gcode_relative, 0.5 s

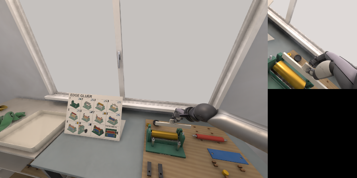R 552 -154 980, 7 26 -96, 100 0 7, 0, tips 13 33 103, 20 46 105, 5 45 105, -8 36 47. Base. Head 9 26. Camera 141 13 1365, 89 14 -43, 15 -99 0

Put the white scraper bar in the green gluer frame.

G91 G1 X18.7 Y13.8 Z-26.0 A0.1 B-0.6 C0.1 S0.0
